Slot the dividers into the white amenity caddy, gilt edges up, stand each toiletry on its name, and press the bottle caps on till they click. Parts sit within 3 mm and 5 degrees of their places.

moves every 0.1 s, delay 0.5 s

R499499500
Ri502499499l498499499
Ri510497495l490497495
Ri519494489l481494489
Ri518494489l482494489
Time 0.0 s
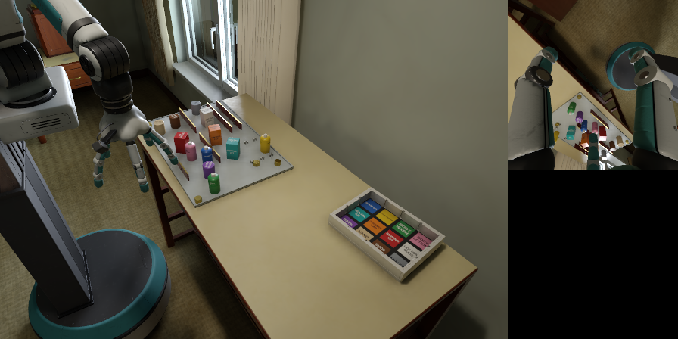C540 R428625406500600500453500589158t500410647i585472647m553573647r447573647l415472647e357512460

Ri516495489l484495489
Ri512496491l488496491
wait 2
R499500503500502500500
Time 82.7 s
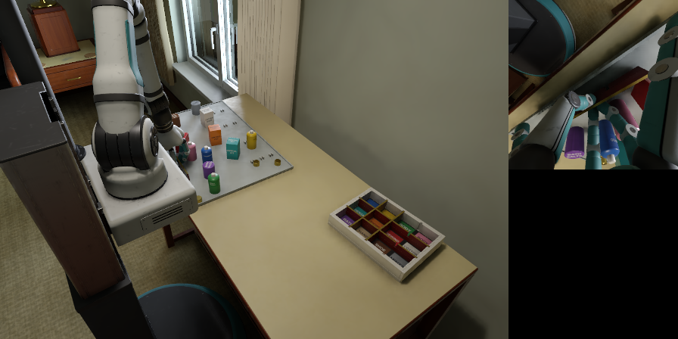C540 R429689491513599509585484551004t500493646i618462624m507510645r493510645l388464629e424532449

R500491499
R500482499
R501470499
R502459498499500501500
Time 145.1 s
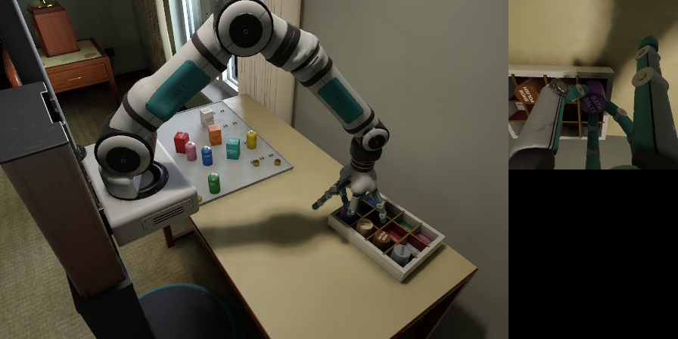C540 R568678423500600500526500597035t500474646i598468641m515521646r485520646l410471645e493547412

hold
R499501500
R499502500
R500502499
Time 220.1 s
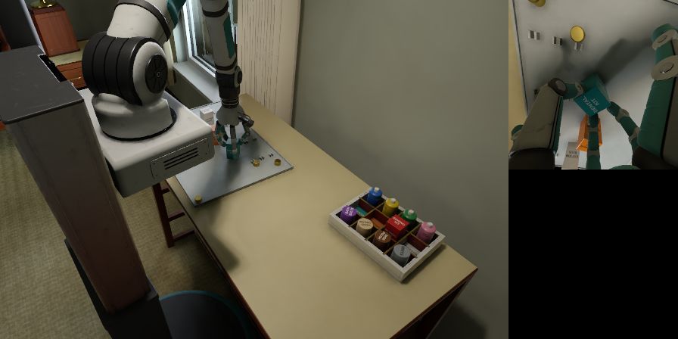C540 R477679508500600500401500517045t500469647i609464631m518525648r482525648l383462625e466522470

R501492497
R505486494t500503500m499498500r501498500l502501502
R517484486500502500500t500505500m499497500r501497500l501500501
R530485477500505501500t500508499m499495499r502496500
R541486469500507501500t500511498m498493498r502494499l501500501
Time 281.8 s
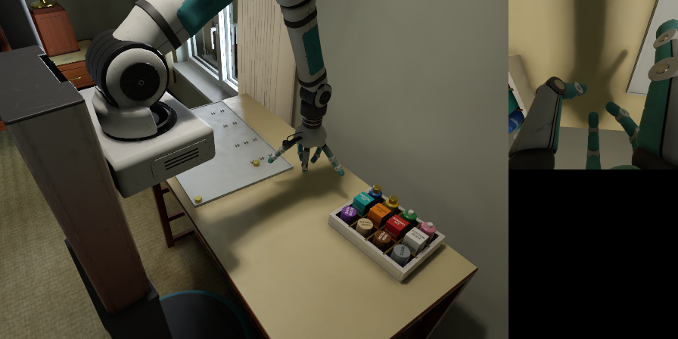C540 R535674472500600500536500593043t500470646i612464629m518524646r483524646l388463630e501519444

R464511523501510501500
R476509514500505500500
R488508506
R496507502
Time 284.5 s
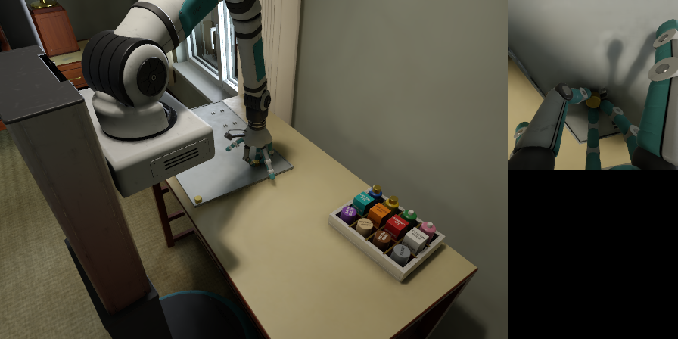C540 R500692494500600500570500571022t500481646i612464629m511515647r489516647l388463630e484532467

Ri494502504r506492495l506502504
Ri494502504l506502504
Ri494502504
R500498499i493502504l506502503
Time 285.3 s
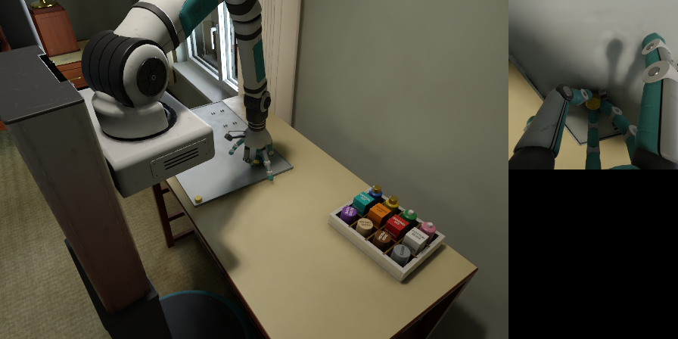C540 R500693494500600500570500571018t500483645i600467639m510514645r490514645l400468640e484533467

R538481471500507500500
R546483464500509500500
R549486461500510500500
R549488461500511500500t500515491i499500500m492487492r508490494
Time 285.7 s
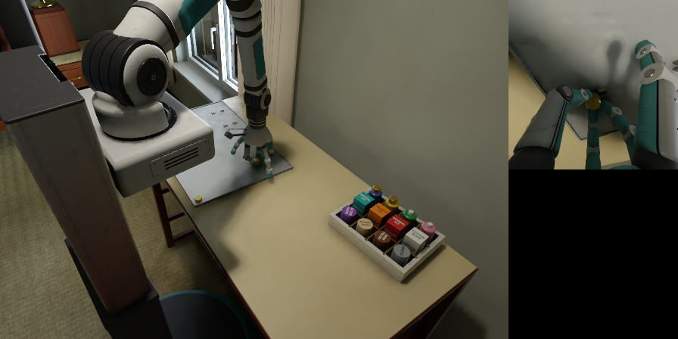C540 R501690494500600500570500571018t500483645i593470643m510514645r490514645l406470643e484530466

R549489461500512500500t500518489m491485490r509488492
R549489461499513499500t500520488m490483489r510487491
R550489461499513499500t500514491m493487492r507491494l501500500
R550490461500513500500t500515491m492487492r507490494
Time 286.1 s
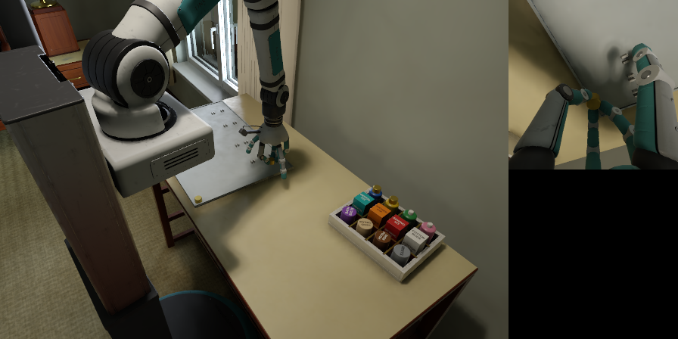C540 R516682483500600500577500564018t500483645i590471645m510514645r490514645l410471645e493523455

R550490461500514500500t500517489m491485490r508488492
R549490461499514499500t500516490m491486491r507489493l501500500
R549490462499514499500t500513493m493488493r506492495
R550490462500513500500t500514492m492488492r506491494
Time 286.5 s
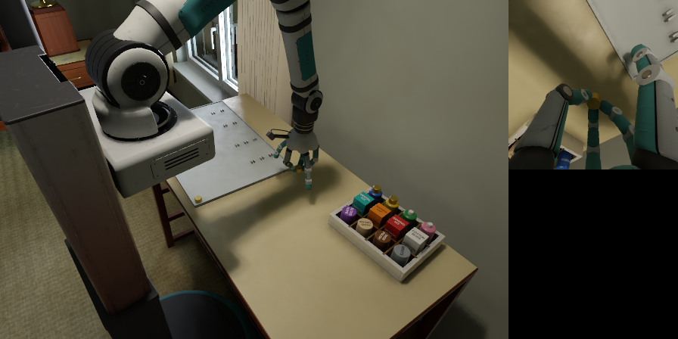C540 R538677466500600501587500549018t500483645i589471645m510514645r490514645l410471645e505521441

R550490461500513500500t500513493m493488493r506492495
R549489461499513499500l499500500
R549490462499513499500t500515491m492488492r506491494
R550490462500512499500t500514492m493489493r505492495
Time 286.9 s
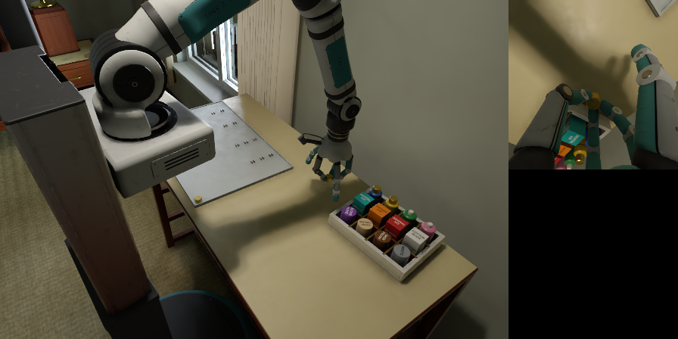C540 R560673450500600501595500530018t500483645i589471645m511514646r490514645l411471645e513522428

R549491462500511500500
R548492462500510500500
R546496464500509499500
R542500467499507499500t500516490m491487491r506490493
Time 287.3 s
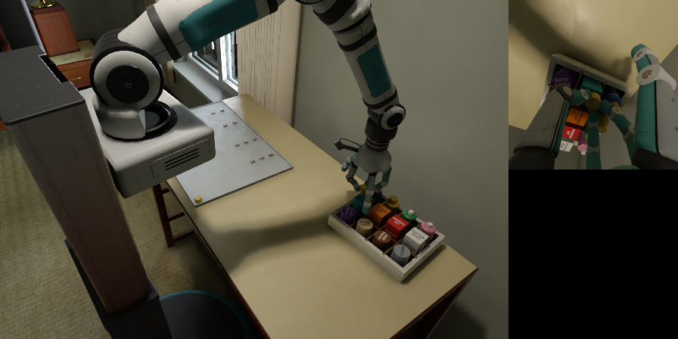C540 R584668431500600500600500509018t500483645i589471645m511514646r491514645l411471645e521529414

R531506475499504499500t500518489m490485490r508489493
R520510484t500520487m489484488r509487491
R509510493
R502508498t500515491m492487492r506491494l501500500
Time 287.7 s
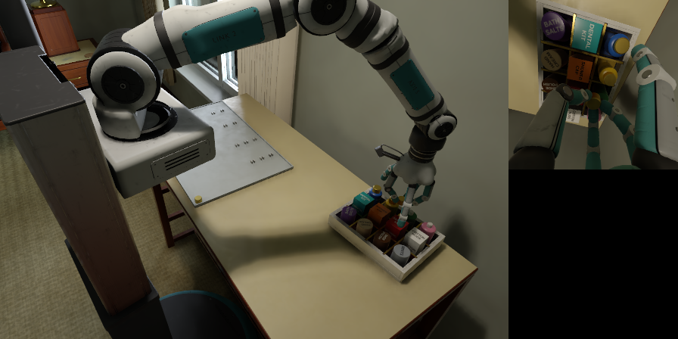C540 R606665415499600501600501492018t500483645i589471645m511514646r490514645l411471645e527542404

R499504501t500513492m493488493r505492495
hold
R499499501
hold
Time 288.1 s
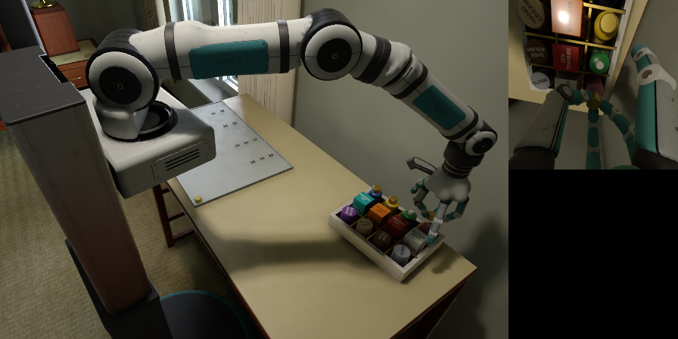C540 R619668405499600500599501487018t500483645i589471645m510514645r490514645l411471645e530556400

R498499500
hold
hold
R498501500501500500500
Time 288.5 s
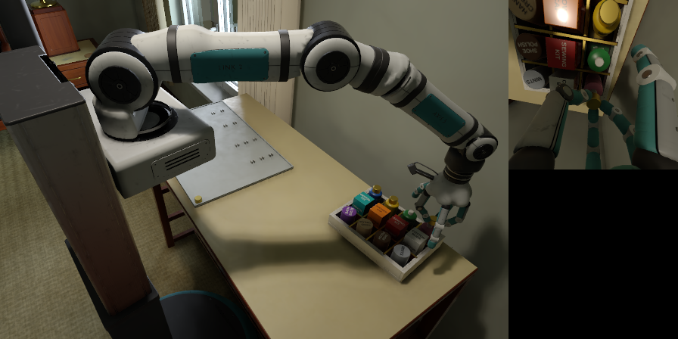C540 R619670406500600500599500487018t500483645i589471645m511514646r490514645l412472645e530558400

R497504500502500499500
R498505500
R499505500
R498506500
R498506500
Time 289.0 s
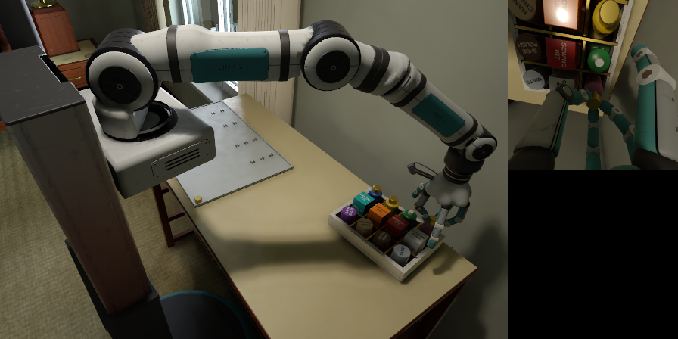C540 R619670405500600500599500487018t500483645i589471645m511514646r490514645l412472645e530558400

R498506500
R497507500
R496508500t501516491m492486491r506491495l499500500
R496510500t501517490m490485490r507489494
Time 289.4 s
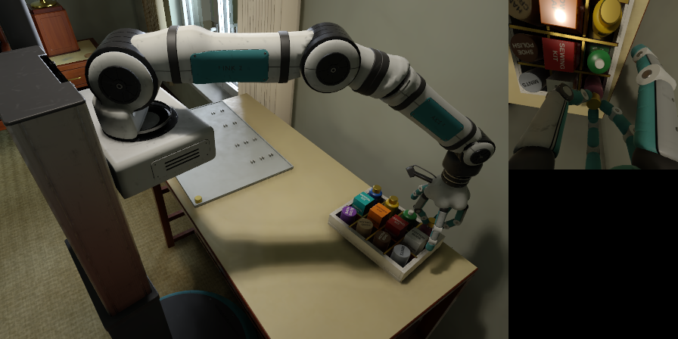C540 R619673406501600502599500487018t500483645i589471645m511514646r490514645l412472645e530559400

Rt501519488m489483488r508488492
R496509499
Rt501519488m490483489
R496508500t501519488r508489493
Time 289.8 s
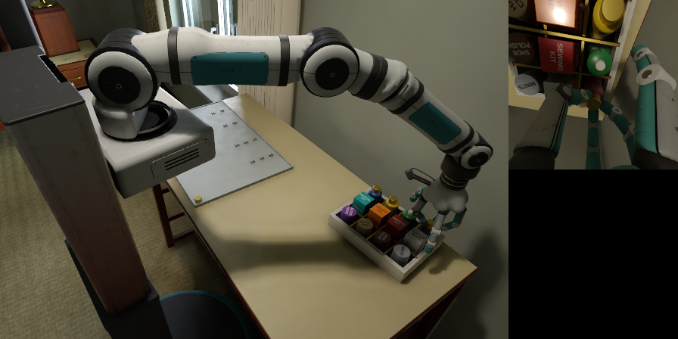C540 R619675406501600502599499487018t500483645i589471645m511514646r490514645l412472645e530561400

hold
hold
R498503499t500511494m494490495r504494497
R499499499t500501500m499499500r500499500
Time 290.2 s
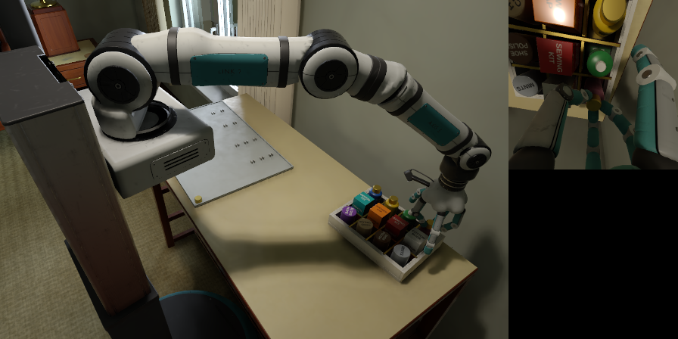C540 R619676406502600502599499487017t500484644i589471645m510514645r491513644l411471645e530561400

R500499500t500499500m500500499r500500499
Rm500500499r500500499
Rt500500499m500500499r500501499
Rt500500499m501501500
Rt500496499m503504500r497504500
R499497499t500490501i511496494m507509501r494508502l489496494
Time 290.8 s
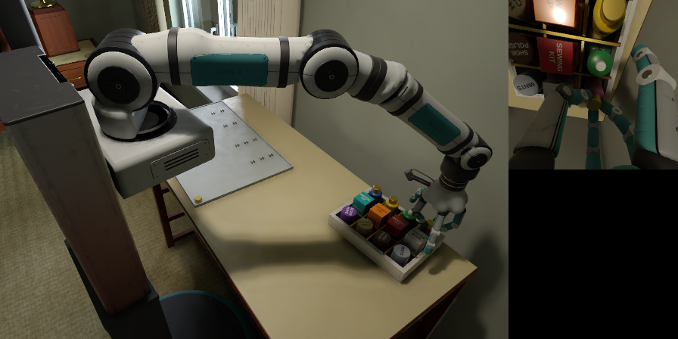C540 R619675405501600502599499487018t500483645i589471645m510514645r490513645l411471645e530561400

R499491499t500489501i516495491m506508501r494508502l485495491
R497482500t500494502r495506502l485495491
R490474503500501500500t500498501i512496491l488496491
R481472505500502500500i510497492r498502501l490497492
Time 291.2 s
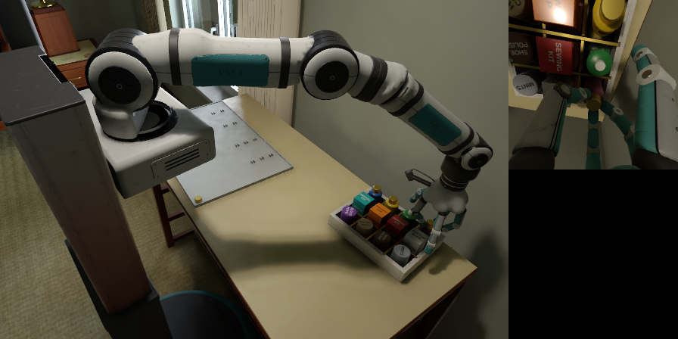C540 R619676406501600502599500487022t500480645i589471645m511516645r490515644l411471645e530562400

R467481508500505500500l496498496
R455494511500508500500l496499497
R447502513500509501500i502499498m500500501l497499497
R441505515500511501500
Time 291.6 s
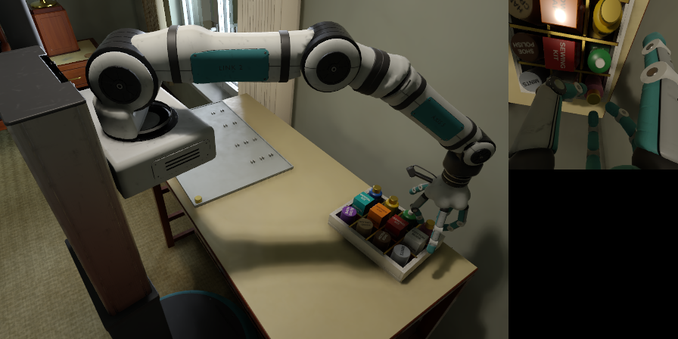C540 R617669406501600502599500487042t500470646i604466636m517524646r483523646l394466635e530553400

R435507517500514501500l498499498
R432507517500515501500l497499497
R432506517500515501500
R433506517500516501500l499500499
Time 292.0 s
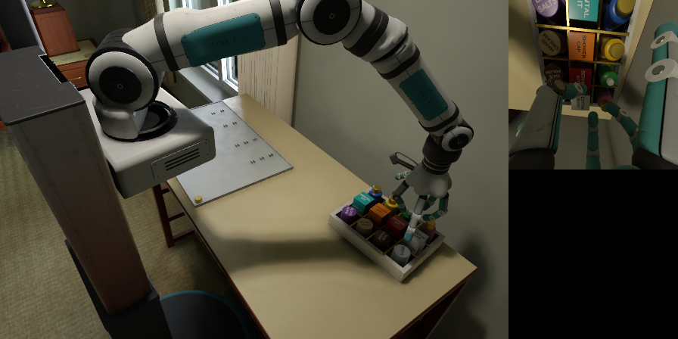C540 R603665409501600502598499478043t500470647i612464630m518524646r482524647l389464631e526537401

R433507516500517501500l499500499
R433507516500518501500
R434507516500518501500l498499498
R434507517500518501500
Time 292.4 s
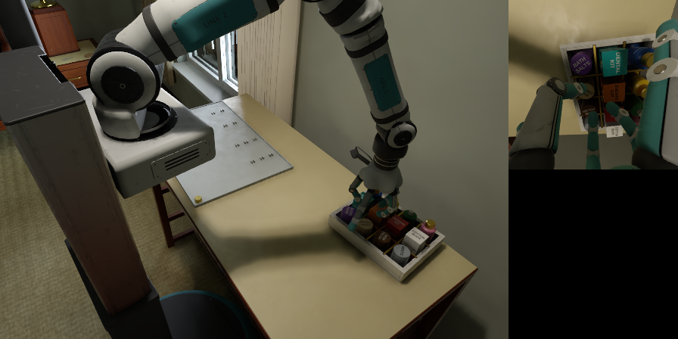C540 R576668416501600501591499459043t500470647i612463629m518524647r482524647l388464630e520522406

R439506515500517501500
R452504511500513501500
R464503508500510501500
R469503507500508500500
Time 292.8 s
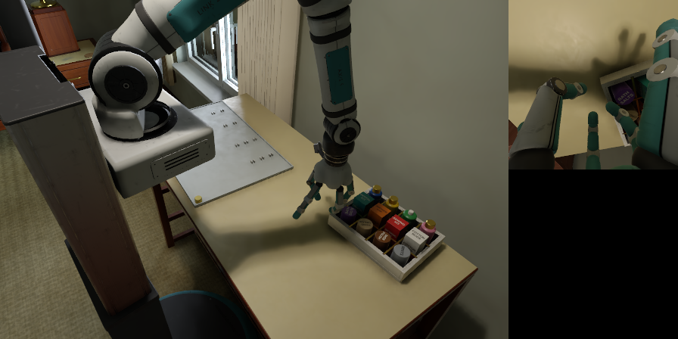C540 R547672423501600501577500436043t500470647i613463629m518524647r482524647l389464631e513514413

R468503508500508500500
R462504509500510501500
R456504511500512501500
R450505512501513500500
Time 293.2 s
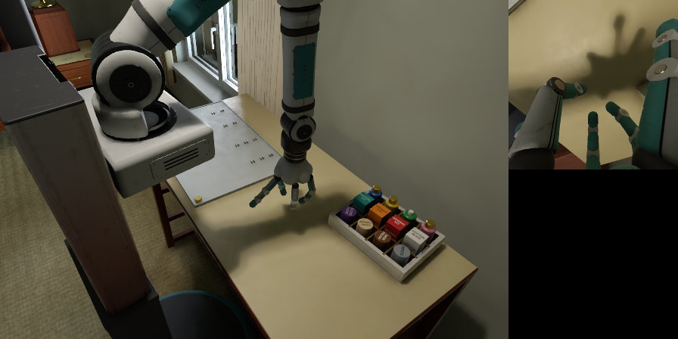C540 R522674429500600500560500420043t500470647i613463629m518524647r482524647l387463629e508511423

R442506514501514500500
R438506515501514500500
R440506514501513500500
R443506513500511501500
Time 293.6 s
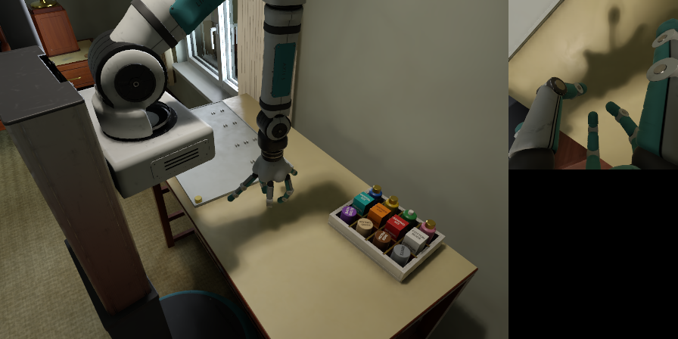C540 R508676433500600499549499413043t500470647i613463629m518524647r482524647l387463629e505511430

R447506512500510501500
R450506511501509501500
R457507509501507501500
R467508507501504501500
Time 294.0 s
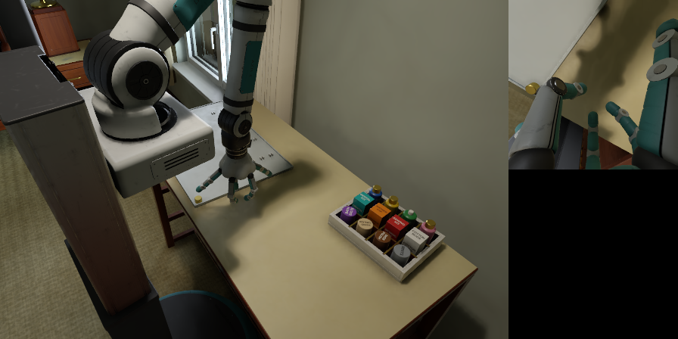C540 R483679439501600500530500405043t500470647i613463629m518524647r482524647l387463629e495515447

R480509505
R492509501
R499506500
R501503500
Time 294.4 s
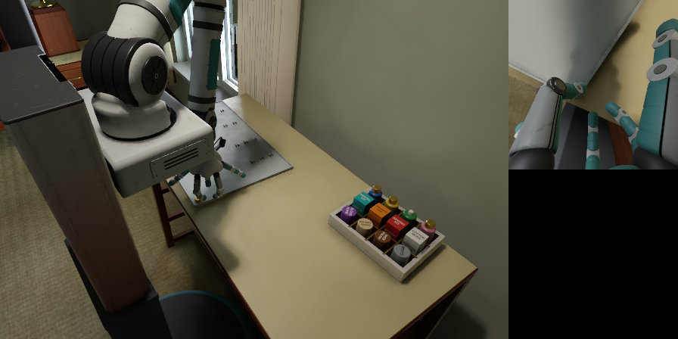C540 R460682444501600500516500401043t500470647i613463629m518524647r482524647l387463629e472520467

R500501499500500500500
hold
hold
hold
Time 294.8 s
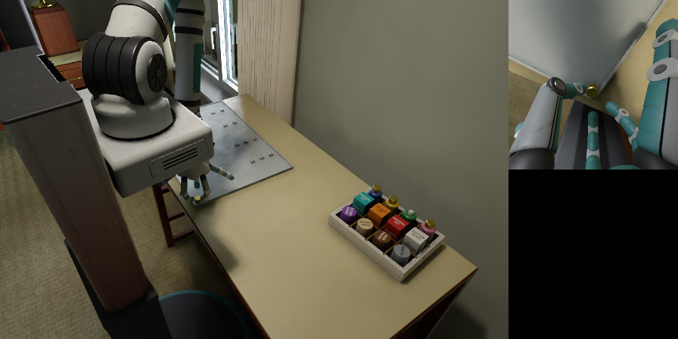C540 R453686446500600500514500401043t500470647i613463629m518524647r482524647l387463629e459525474

R500506501500501500500t500503500m497496500r502497500
R500512502t500507500m495494500r504494500
R500513501t500510500m494491500r506492500
R500510500t500511500m493491500r507491500
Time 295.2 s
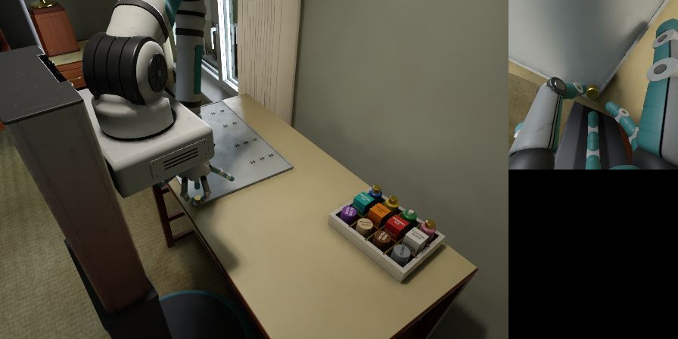C540 R453686446500600500514500401043t500470647i613463629m518524647r482524647l387463629e459526474

R500507499t500505500m496495499r504495499
R500504499t500505500m497495499r504495499
R500502499t500505497m497496497r503496497l501500500
Rt500514492i495502504m493490494r507491494l503501503
